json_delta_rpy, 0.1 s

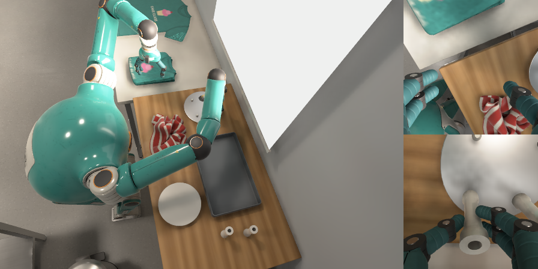R 592 100 83, 20 8 -98, -17 98 5, 13, tips 0 -16 145, 12 14 146, -12 16 146. L 309 271 169, -1 1 -100, 91 -41 -1, 83, tips 0 51 146, 12 -49 147, -12 -50 147. Base. Camera 245 -532 1059, 21 44 -87, 96 -24 11

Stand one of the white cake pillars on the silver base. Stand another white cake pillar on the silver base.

{"right": {"grip": 0.13, "thumb": {"thumb_x": 0.0, "thumb_y": -1.4, "thumb_z": 0.2}, "index": {"index_x": 0.0, "index_y": 1.1, "index_z": 0.1}, "middle": {"middle_x": 0.0, "middle_y": 1.2, "middle_z": -0.1}}}
